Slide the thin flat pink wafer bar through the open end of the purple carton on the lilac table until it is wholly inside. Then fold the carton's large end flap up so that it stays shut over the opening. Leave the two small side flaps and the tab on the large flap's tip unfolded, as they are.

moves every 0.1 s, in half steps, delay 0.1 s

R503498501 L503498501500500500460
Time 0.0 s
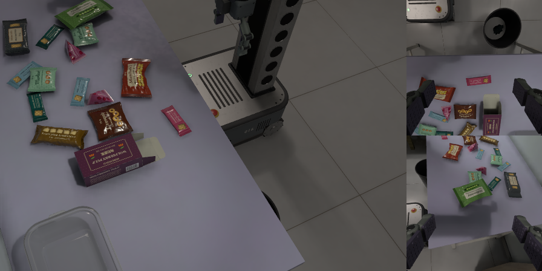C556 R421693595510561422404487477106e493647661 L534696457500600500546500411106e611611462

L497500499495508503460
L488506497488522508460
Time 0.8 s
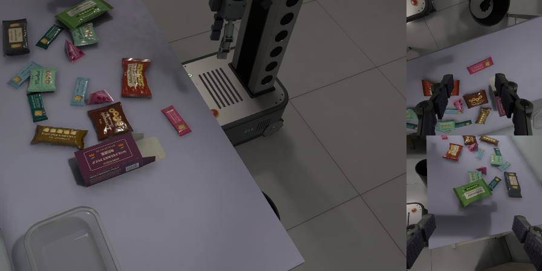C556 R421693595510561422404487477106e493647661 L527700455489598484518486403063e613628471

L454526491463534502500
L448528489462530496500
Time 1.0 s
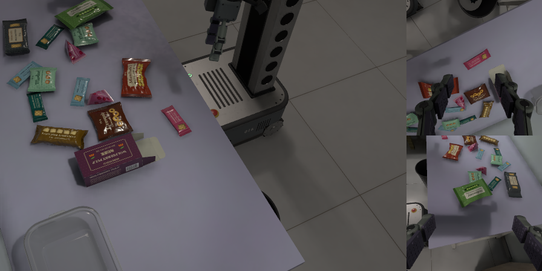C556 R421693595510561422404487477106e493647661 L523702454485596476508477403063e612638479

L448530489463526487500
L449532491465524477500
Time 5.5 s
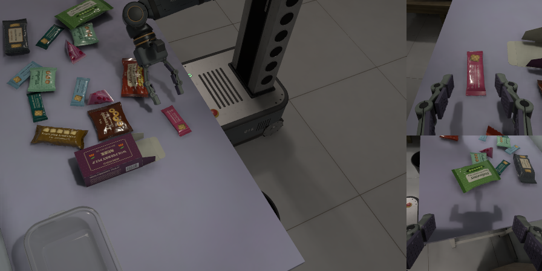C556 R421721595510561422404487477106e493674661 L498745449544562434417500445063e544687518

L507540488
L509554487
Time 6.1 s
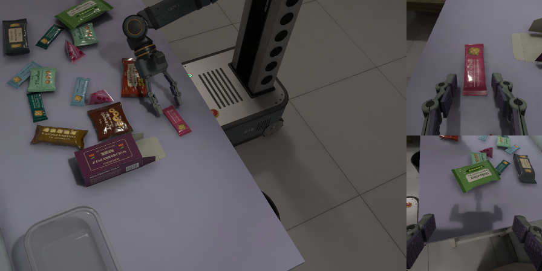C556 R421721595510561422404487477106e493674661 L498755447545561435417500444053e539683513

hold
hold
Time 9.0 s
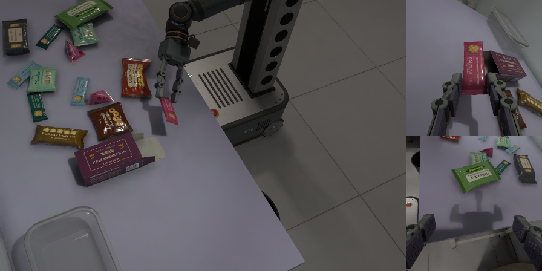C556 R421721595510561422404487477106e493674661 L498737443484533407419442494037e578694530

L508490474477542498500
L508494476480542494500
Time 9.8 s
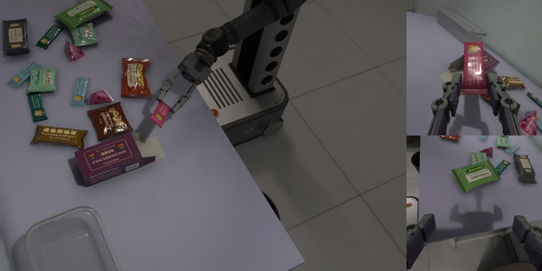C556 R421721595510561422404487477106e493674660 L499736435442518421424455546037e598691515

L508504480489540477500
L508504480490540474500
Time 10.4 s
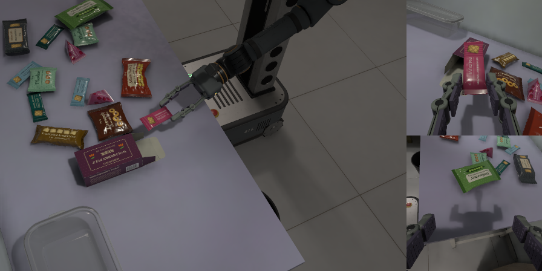C556 R421721595510561422404487477106e493674660 L501738430423528443437476574037e606683500

L511506477496532464500
L512508474497530461500
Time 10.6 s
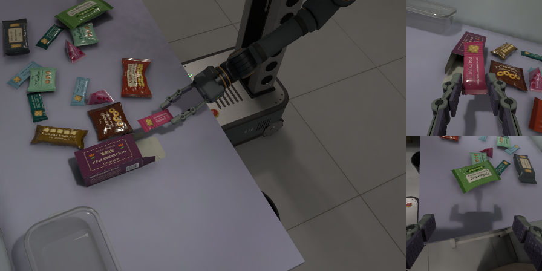C556 R421721595510561422404487477106e493674661 L501738428420535451443483580037e608680495

L513508472501526460500
L514508469502520457500
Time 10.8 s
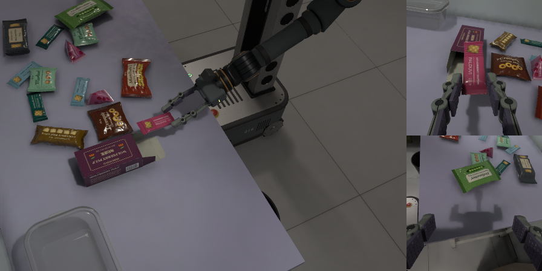C556 R421721595510561422404487477106e493674661 L502739427420541456447488584037e608678492

L515508466504514458500
L512504474503508470500
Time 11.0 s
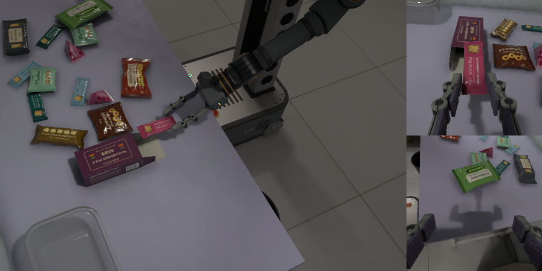C556 R421721595510561422404487477106e493674661 L503740424423551462452494588037e608676488

hold
hold
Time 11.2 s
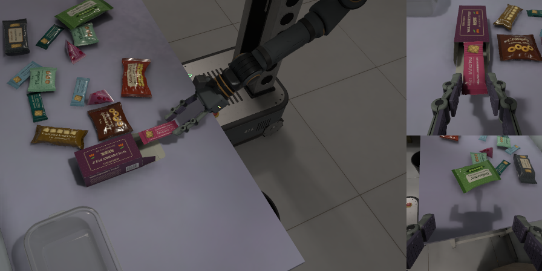C556 R421721595510561422404487477106e493674661 L504740421428560465455498589037e606674484

L503498501
hold
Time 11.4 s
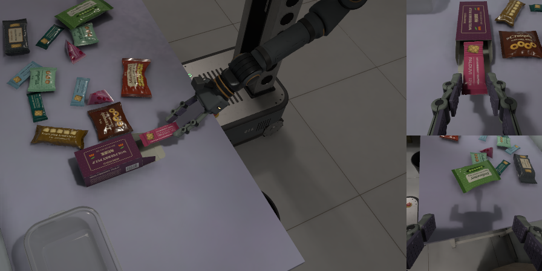C556 R421721595510561422404487477106e493674661 L505740421429562465455499589037e606674484

hold
L494528496499500498500
L484556490497500499500
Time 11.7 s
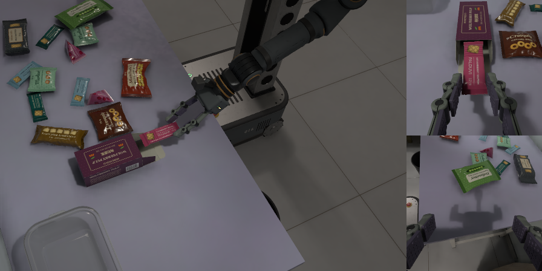C556 R421721595510561422404487477106e493674661 L505741421429562465455499589037e606674484

L470570483
L457562481
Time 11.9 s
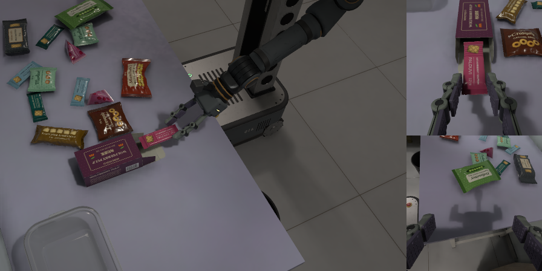C556 R421721595510561422404487477106e493674661 L503746420430562465455500589037e599679487

L445542478
L439526474
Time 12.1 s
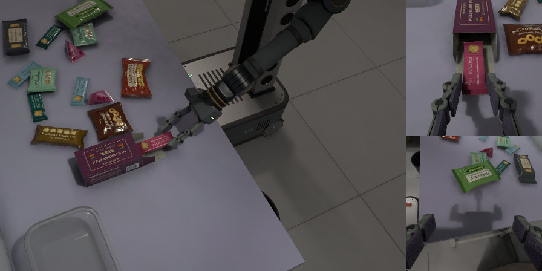C556 R421721595510561422404487477106e493674661 L499751418430561464455500589037e592682488

L437512470
L441506469
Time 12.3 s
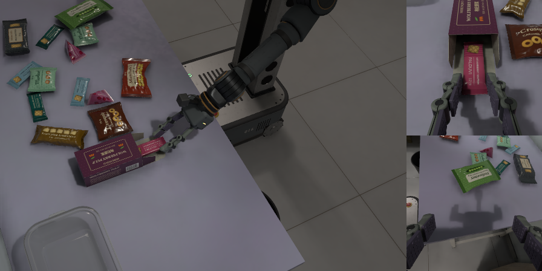C556 R421721595510561422404487477106e493674661 L495753416430561465455500589037e588683488

L444502471
L453500476
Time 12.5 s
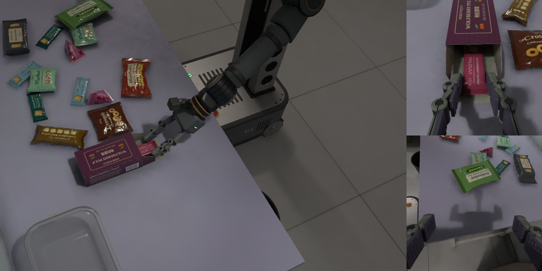C556 R421721595510561422404487477106e493674661 L490754413430561464455500589037e580683487

L468500484
L485502492500500500500
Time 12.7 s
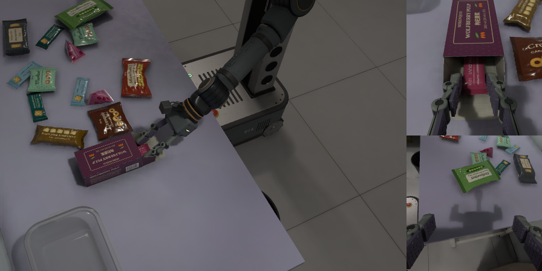C556 R421721595510561422404487477106e493674661 L485754411430561465455500589037e574682486

L496504497
L501506502500500500508
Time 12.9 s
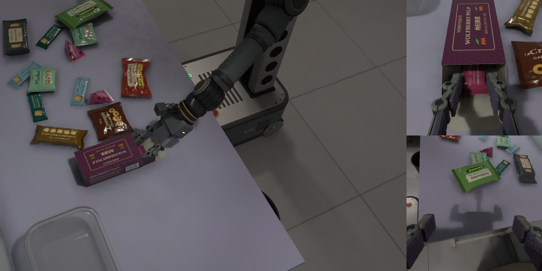C556 R421721595510561422404487477106e493674661 L483755410430562465455500589037e570682485

hold
hold
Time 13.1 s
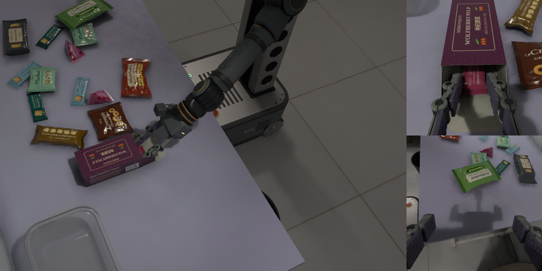C556 R421721595510561422404487477106e493674661 L483755410429561464455500589037e569682485

hold
L503504501
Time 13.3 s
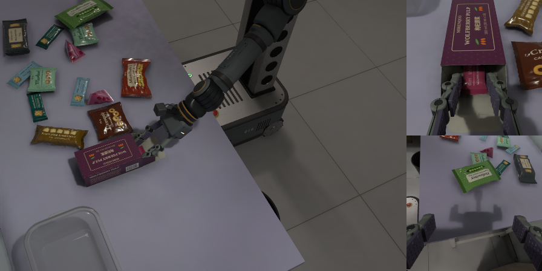C556 R421721595510561422404487477106e493674661 L483755410429561464455500589042e569682485

hold
hold
hold
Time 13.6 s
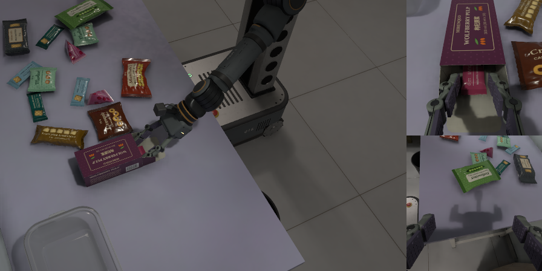C556 R421721595510561422404487477106e493674661 L483755410429561464455500589044e569682485

L504498500499500503500
L507494501498502505500
L516494506495502513500
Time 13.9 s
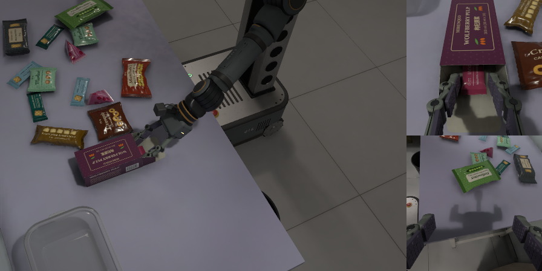C556 R421721595510561422404487477106e493674661 L483755410429561464455500589044e570682485

L525494510492502520500
L531498514489500523500
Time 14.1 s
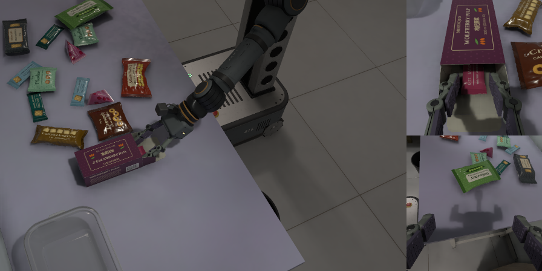C556 R421721595510561422404487477106e493674661 L483755410427559464456500590045e571682485

L531496514489498523500
L528500513489498519500
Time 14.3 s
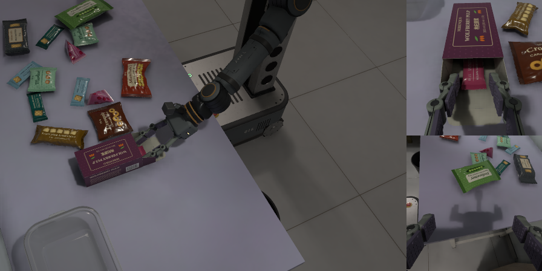C556 R421721595510561422404487477106e493674661 L486755411423551462456499590045e575683487

L523502511492500515500
hold
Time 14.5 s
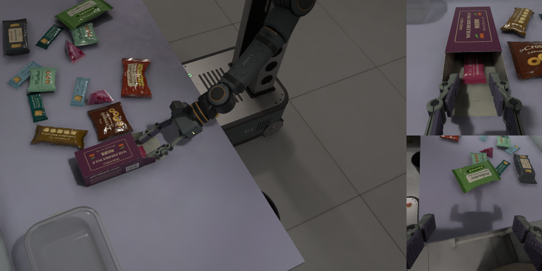C556 R421721595510561422404487477106e493674661 L488755412421547461456500590045e576684488

hold
hold
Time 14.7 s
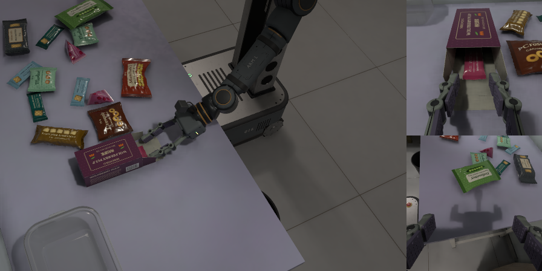C556 R421721595510561422404487477106e493674661 L490755413419544460456500590045e577684488

L503498501500500500473
L503498501
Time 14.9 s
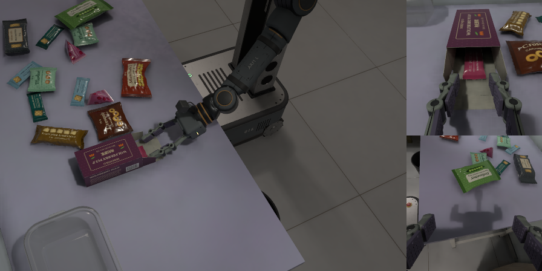C556 R421721595510561422404487477106e493674661 L490755413419543460456500590045e577684488

hold
hold
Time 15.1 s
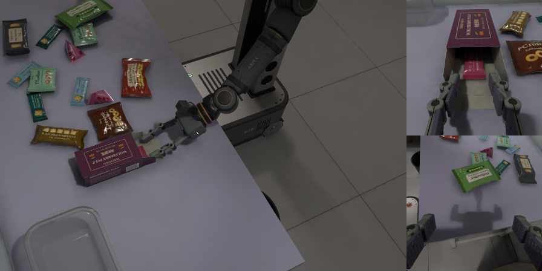C556 R421721595510561422404487477106e493674661 L490755413419543460456500590035e577684488

hold
hold
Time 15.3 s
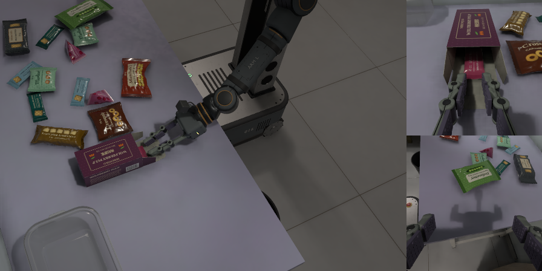C556 R421721595510561422404487477106e493674661 L490755413419543460456500590017e577684488

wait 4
L504496503
hold
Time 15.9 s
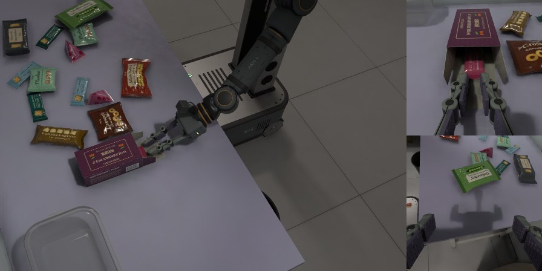C556 R421721595510561422404487477106e493674661 L490755413419543460456500590018e577684488

hold
hold
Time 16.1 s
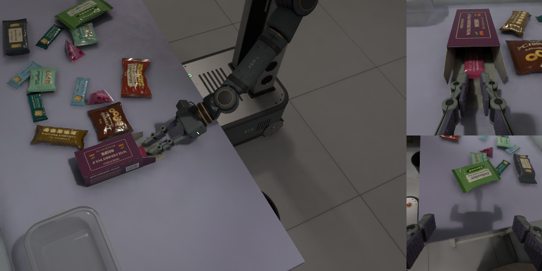C556 R421721595510561422404487477106e493674661 L490755413419543460456500590018e578684488

hold
L491498495499498503500
L480496492
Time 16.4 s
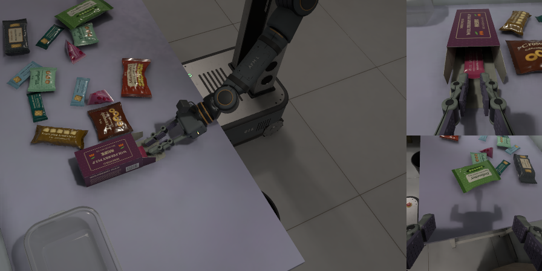C556 R421721595510561422404487477106e493674661 L490755413419543460456500590018e578684488

L469496486
L464496484
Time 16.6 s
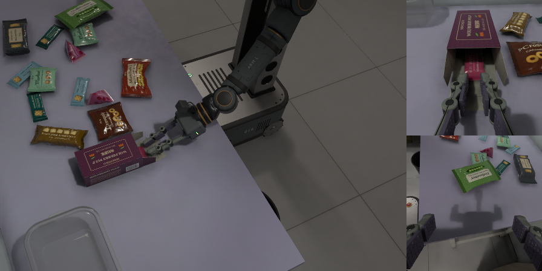C556 R421721595510561422404487477106e493674661 L489755413419542460455500589018e576684488

L462498481
L463498482
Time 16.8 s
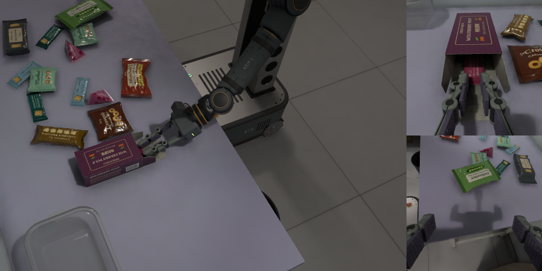C556 R421721595510561422404487477106e493674661 L486755411419542459455500589018e572683487

L471498485
hold
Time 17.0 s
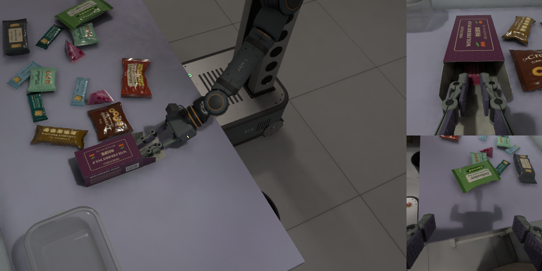C556 R421721595510561422404487477106e493674661 L482755409419542459455500589018e566681485

L520494508
L552490524
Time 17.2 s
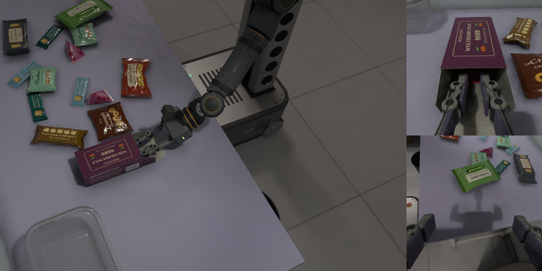C556 R421721595510561422404487477106e493674661 L480755408419542459455500589018e562680484

L575492537
L577492541498502501522
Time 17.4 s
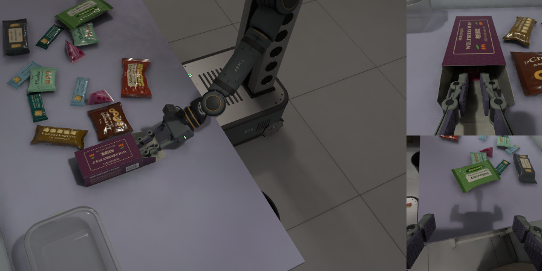C556 R421721595510561422404487477106e493674661 L483755409419543459455500589018e568682486

L554498529
L528500517500500500540
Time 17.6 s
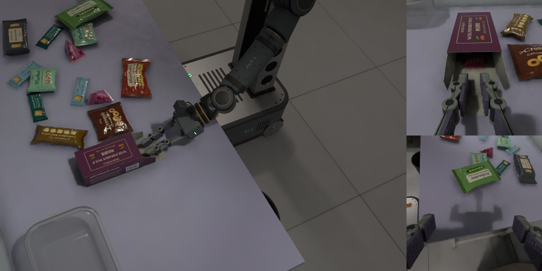C556 R421721595510561422404487477106e493674661 L491754414419542459455500589018e581685489

L509502505501500502540
L503502501501500502540
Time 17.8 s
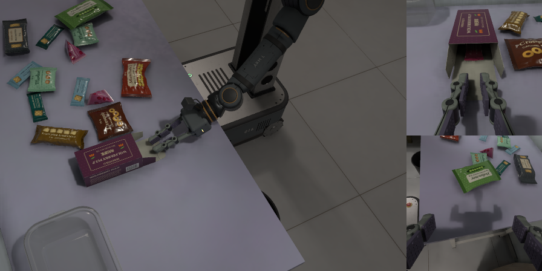C556 R421721595510561422404487477106e493674661 L493754415419542460456500590018e582685490

L502500499500500500540
L503498501500500500540
